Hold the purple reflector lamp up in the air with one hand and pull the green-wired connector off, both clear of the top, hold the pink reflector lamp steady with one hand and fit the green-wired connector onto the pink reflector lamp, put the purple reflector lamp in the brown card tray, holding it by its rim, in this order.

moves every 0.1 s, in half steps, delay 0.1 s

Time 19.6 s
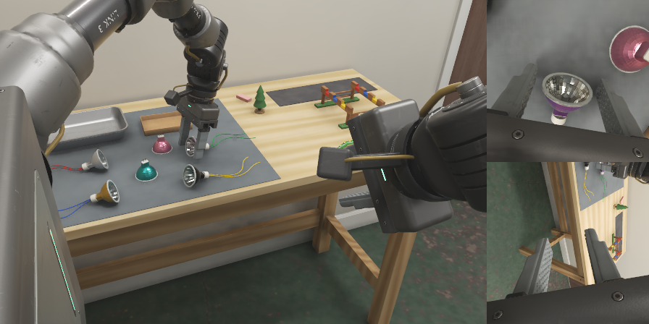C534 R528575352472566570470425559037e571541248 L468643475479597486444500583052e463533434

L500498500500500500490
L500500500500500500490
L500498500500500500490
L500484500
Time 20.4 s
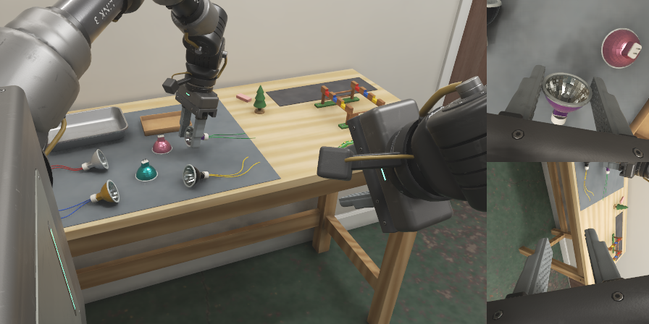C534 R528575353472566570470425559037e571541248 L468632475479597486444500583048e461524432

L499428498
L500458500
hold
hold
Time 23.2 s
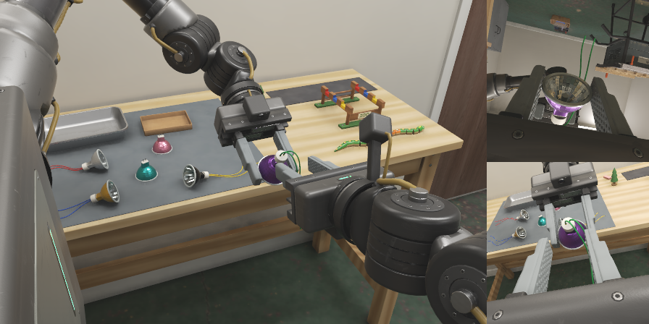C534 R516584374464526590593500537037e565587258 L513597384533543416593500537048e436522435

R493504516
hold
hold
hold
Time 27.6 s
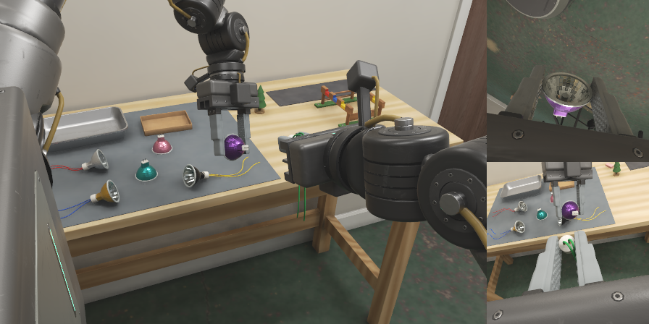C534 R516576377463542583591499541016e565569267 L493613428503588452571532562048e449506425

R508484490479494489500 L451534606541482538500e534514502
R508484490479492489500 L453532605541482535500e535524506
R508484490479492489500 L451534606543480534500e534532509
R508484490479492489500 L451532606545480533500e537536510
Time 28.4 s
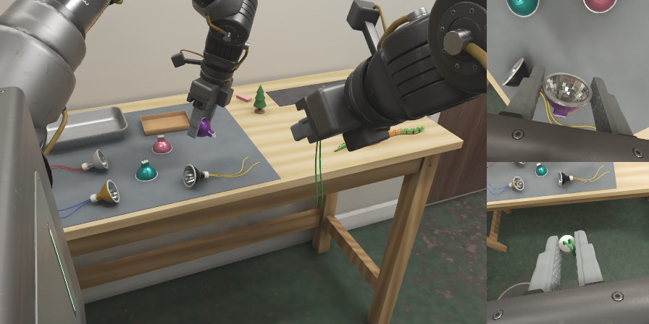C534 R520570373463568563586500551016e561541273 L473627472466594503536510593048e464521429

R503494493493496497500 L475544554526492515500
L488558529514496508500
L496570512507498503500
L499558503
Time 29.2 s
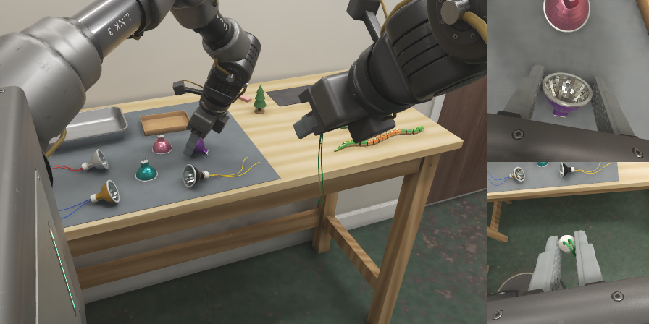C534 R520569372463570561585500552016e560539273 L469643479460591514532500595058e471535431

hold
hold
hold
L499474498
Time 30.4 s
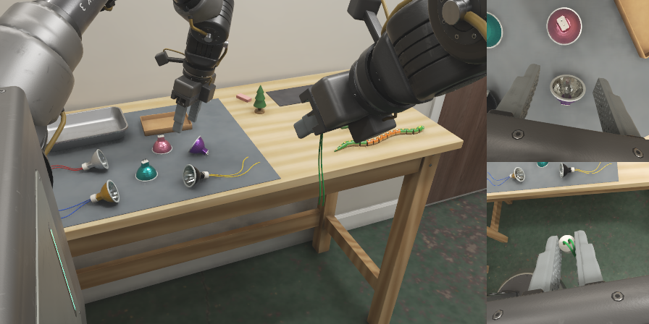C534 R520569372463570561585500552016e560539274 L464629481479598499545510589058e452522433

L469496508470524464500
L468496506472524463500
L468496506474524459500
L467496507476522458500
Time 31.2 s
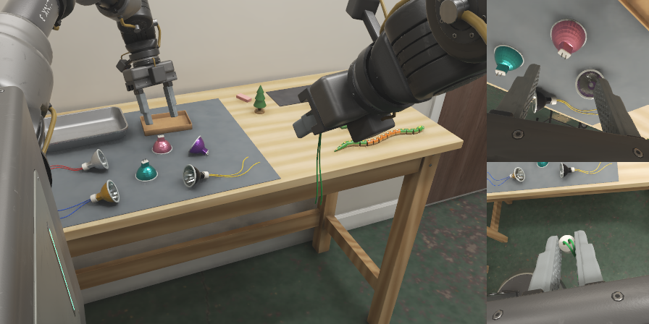C534 R520569372463570561585500552016e560539274 L451627484527590464576503565058e424536440

L488496500494506487500
L494500499496502493500
L499500498499502498500
hold
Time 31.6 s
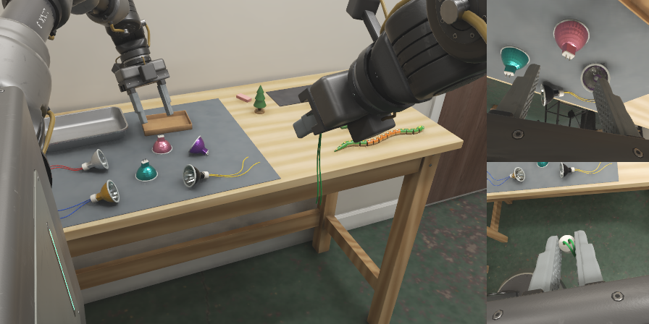C534 R520569372463570561585500552016e560539274 L450627484531587461578500562058e422539440

hold
hold
hold
L502502499500514500500
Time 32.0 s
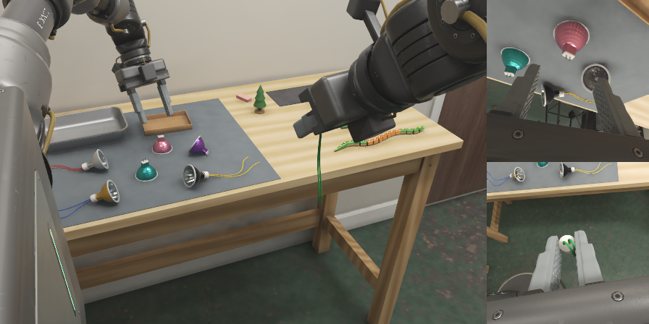C534 R520569372463570561585500552016e560539274 L450626484531587461578500562058e422539440

L503506498500528500500
L505522492500536500500
L504540488500536500500
L503554486500530500500
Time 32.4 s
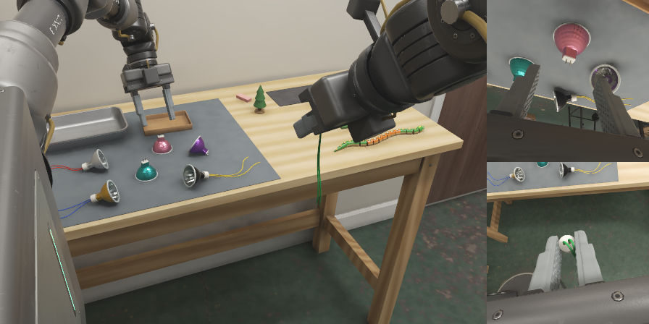C534 R520569372463570561585500552016e560539274 L450631483521587455591500542058e430544441

L504556488500522500500
L503550489500512500500
L502538492
L503524493
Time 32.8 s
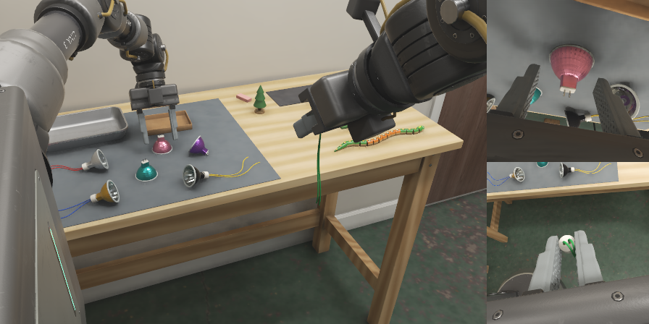C534 R520569372463571561585500552016e560538274 L451642480516587452595501532058e433551442

L502512496
hold
hold
hold
L499500498
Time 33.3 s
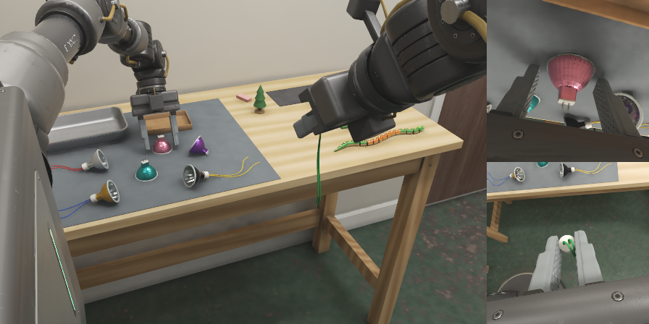C534 R520569372463570561585500552016e560539274 L451644480516587453595500532058e433552442

hold
L501502497
L501502497500500500460
L499502498500500500460
L499500498500500500460
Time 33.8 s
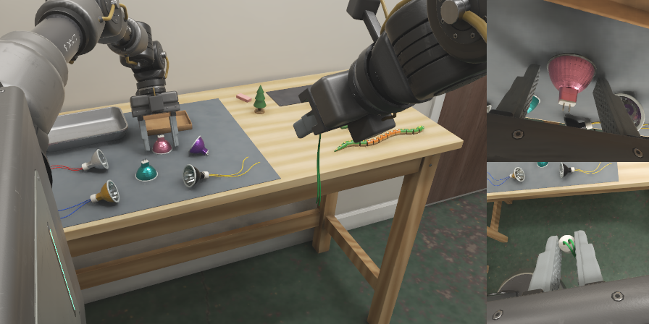C534 R520569372463570561585500552016e560539274 L451644479516587453595500532058e433552442

hold
L500498500502500499490
L500498500502500499490
L500498500500500500490
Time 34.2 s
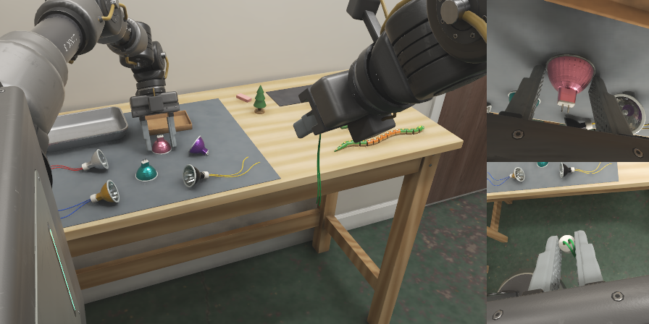C534 R520569372463570561585500552016e560539274 L451644479516587453595500532048e433551442

L500488500
L500474500
L501454497
L501438497
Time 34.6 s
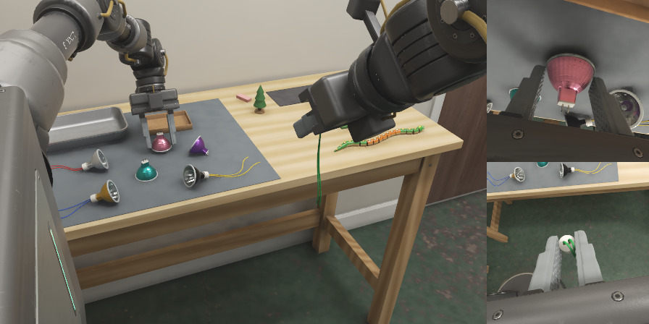C534 R520569373463571560585500552016e560539274 L451641480516587453595500532048e432547442

L501438497
L499452498
L499476498
L498494501
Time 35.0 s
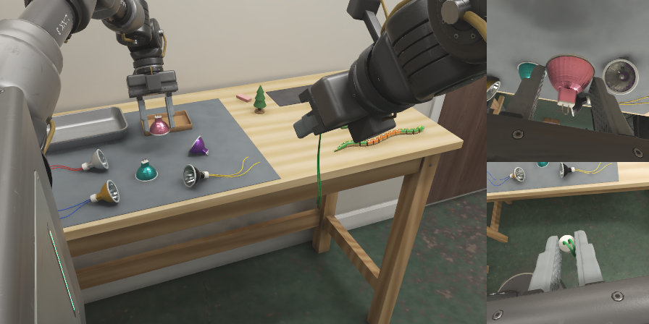C534 R520569372463570561585500552016e560539274 L451629479516587453595500532048e432539441

L500500500
hold
hold
R501504497 L500502500
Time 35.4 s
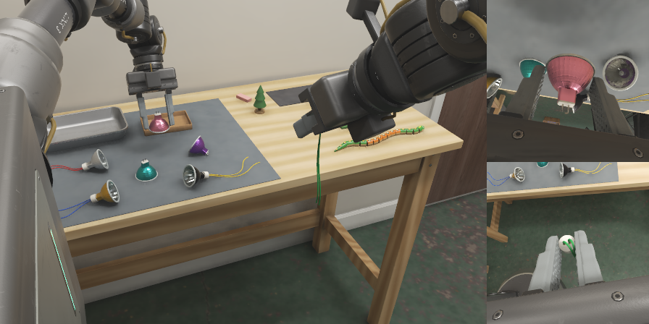C534 R520569372463570560585500552016e560539274 L451629479516587453595500532048e432539441

R500516500e498516501 L500516500e500518500
R500532500e498532501 L500532500e500534500
R500544500e498544501 L500544500e500544500
R500546500e500546500 L500546500e500546500
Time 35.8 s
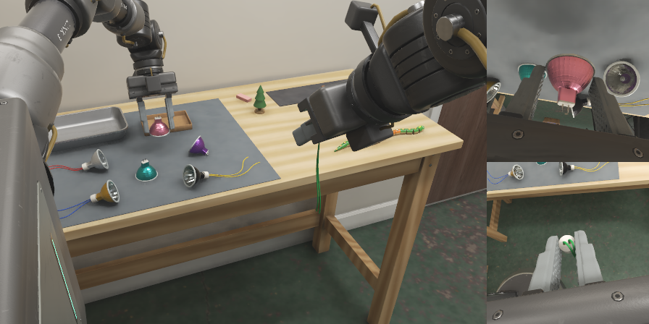C534 R520574372463571560585500552016e560545274 L451634479516587453595500532048e432546441

R500540500e498542501 L500540500e500542500
R501526497e498528501 L500526500e500530500
R499510498
hold
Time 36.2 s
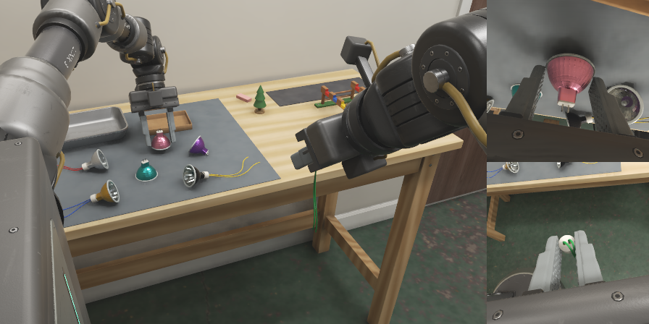C534 R520581372463571560585500552016e560551274 L451642480516587453595500532048e432552441

hold
hold
hold
L499508498
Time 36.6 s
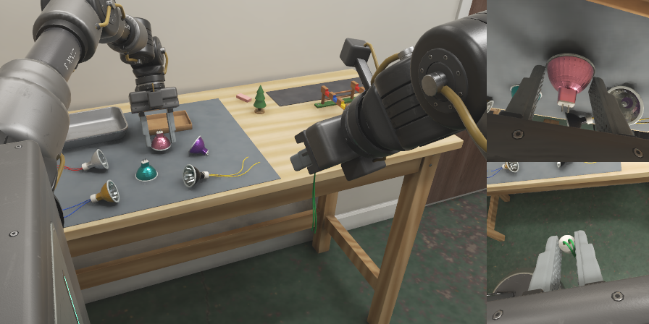C534 R520581372463570561585500552016e560551274 L451642480516587453595500532048e432552441

L499512498
L500512500
L500506500500500500510
R502500499 L502502499
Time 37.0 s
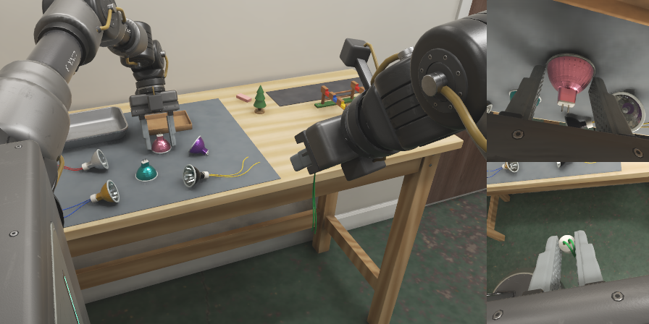C534 R520581372463570561585500552016e560551274 L451644479516587453595500532048e432554441

hold
hold
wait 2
L498502501
L497504502
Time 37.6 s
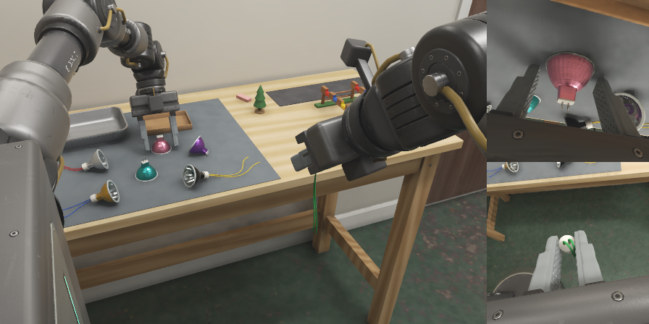C534 R520581372463570561585500552016e560551274 L451644479516587453595500532058e432554441

L497506502
L498506501
L500504500
hold
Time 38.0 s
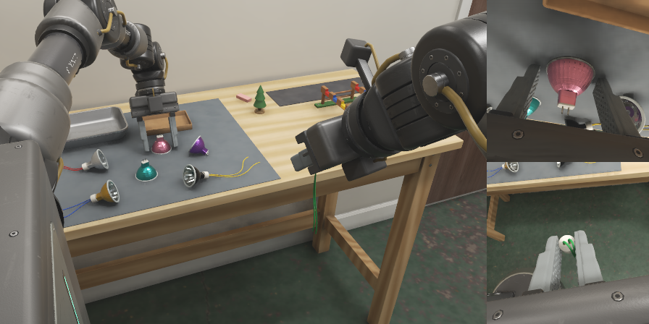C534 R520581372463570561585500552016e560551274 L451645480516587453595500532058e432555441

hold
L500504500500500500460
L500504500500500500460
L500504500500500500460
hold
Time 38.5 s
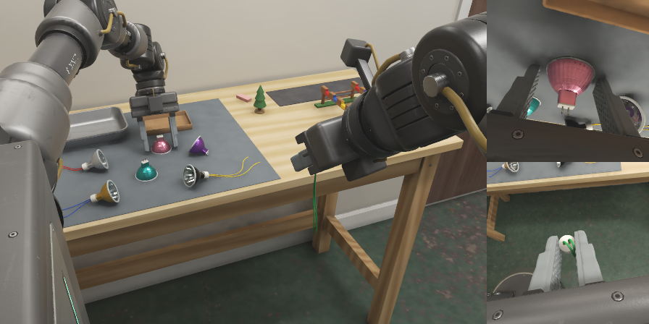C534 R520581372463570561585500552016e560551274 L451645480516587453595500532049e432555441

L499504498500500500490
L499504498500500500490
L499502498500500500490
L499492498
L499478498
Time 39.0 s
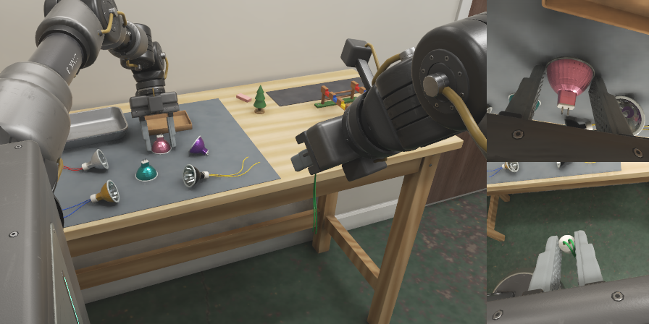C534 R520581372463570561585500552016e560551274 L451645480516587453595500532048e432554441

L500454500
L500438500
L501438497
L501452497
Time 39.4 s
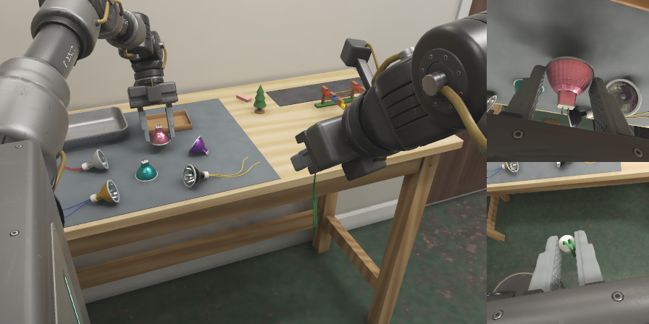C534 R520581372463570561585500552016e560551274 L451635480516587453595500532048e431546439

L499476498
L498492501
hold
hold
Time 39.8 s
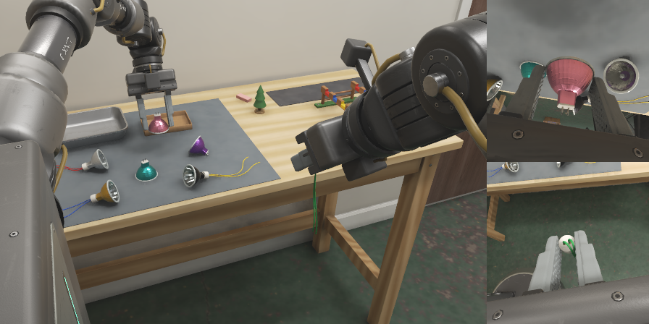C534 R520581372463570561585500552016e560551274 L451630480516587453595500532048e431544439

hold
L511494484
L524486466500498500500
L542472438500496500500
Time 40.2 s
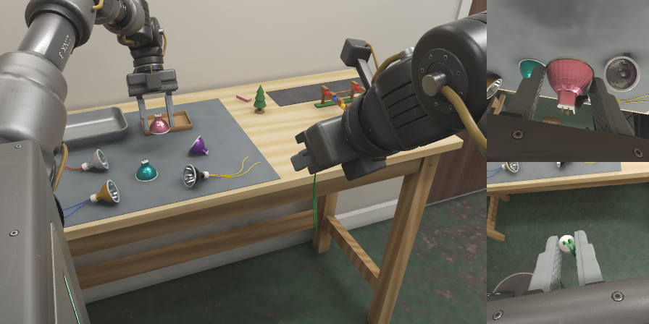C534 R520581373463571560585500552016e560551274 L453629477516587453594500533048e431540437

L556462413500494500500e497410462
L565458397500492500500
L569460392500492500500
L571464391500494500500
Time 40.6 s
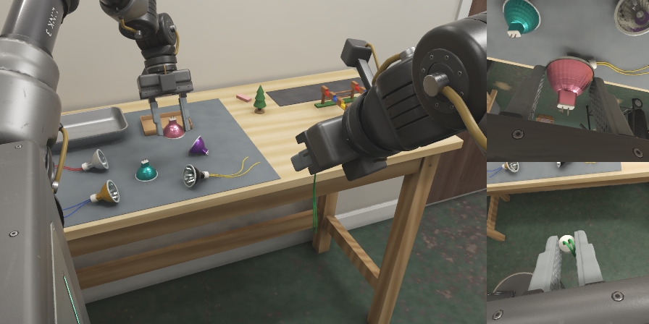C534 R520581372463570561585500552016e560551274 L466621456519587454593500538048e431522429

L571468391499494498500e482448464
L571470391499492498500
L569474392500492500500
L571478391498494501500
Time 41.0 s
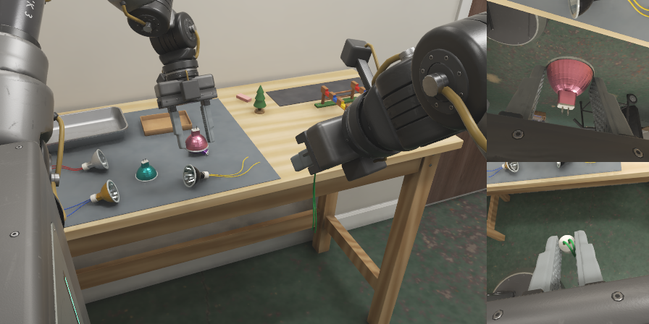C534 R520581372463571560585500552016e560551274 L481615433521587456591500542048e428512422

L573482390497494499500e496488490
L573486390499492498500e496500500
L571488391499492498500e506506506
L571492391499492498500e524512511
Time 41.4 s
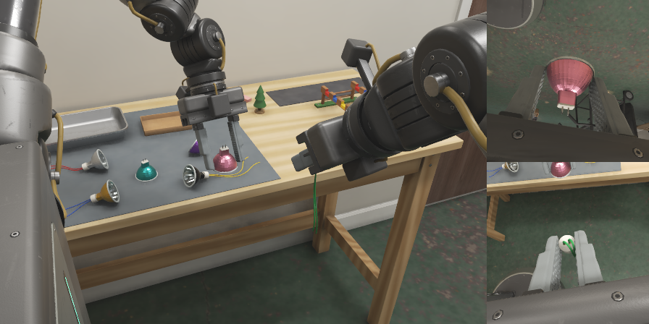C534 R520581372463570561585500552016e560551274 L496612410523587456588500547048e429511421

R498502501 L572496393499492498500e536516513
R495514510 L566498402499494498500e548512508
R488530522 L555500415497494499500e547516511
R477546535 L539502442e537514510
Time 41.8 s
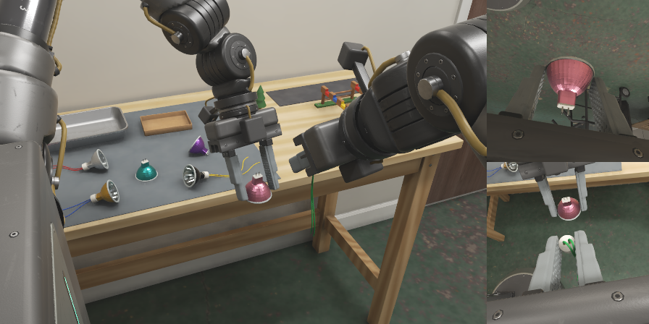C534 R519584375463571560585500552016e559553276 L509612389525587457586500551048e439513422

R469558545 L525502465499498498500e525508503
R475550539 L513500483
R484530524
R494514509
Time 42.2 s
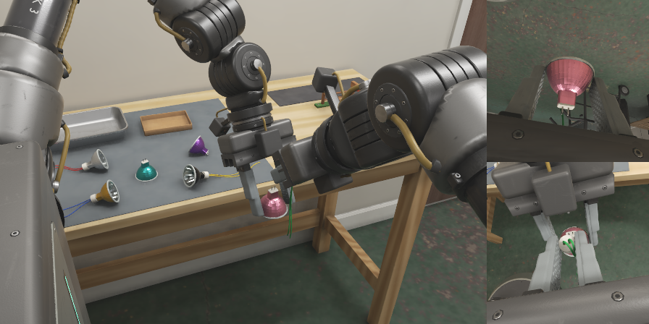C534 R514594383463571560585500552016e556559283 L513612385526587457586500552048e442514422

hold
L500500500
hold
hold
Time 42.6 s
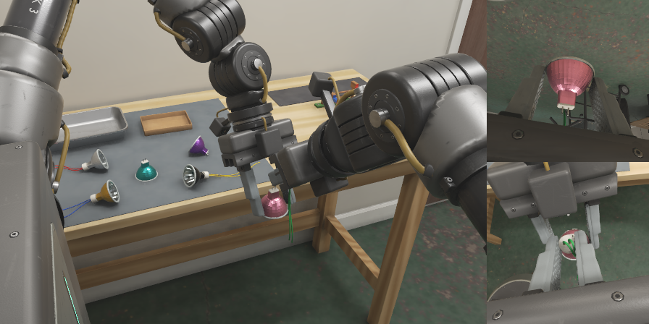C534 R514595383463570561585500552016e555559283 L513612385526587457586500552048e442514423

R493514511500502500500
R488528522
R488530522500502500500
R492522514
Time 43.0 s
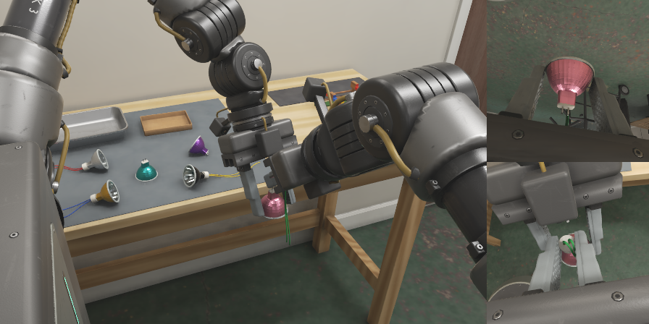C534 R512599386464571561586500551016e553562286 L513612385526587457586500552048e442514423

hold
R500500500
hold
R500500500
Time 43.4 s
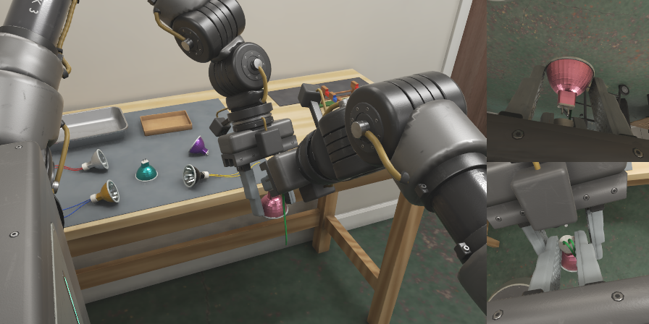C534 R512601387464570561586500551016e553563287 L513612385526587457586500552048e442514423

hold
hold
R499502498
R500504500
R500506500
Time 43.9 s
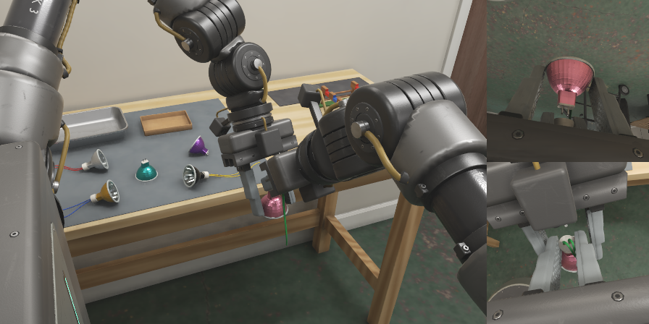C534 R511601387464571561586500551016e553563287 L513612385526587457586500552048e442514423

R500506500
R500508500
R501508497
R501512497
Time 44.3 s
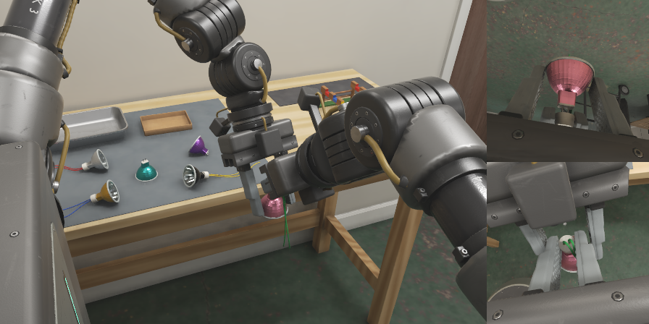C534 R511602387464570561586500551016e553564286 L513612385526587457585500552048e442514423

R501516497
hold
R500512500
R500510500
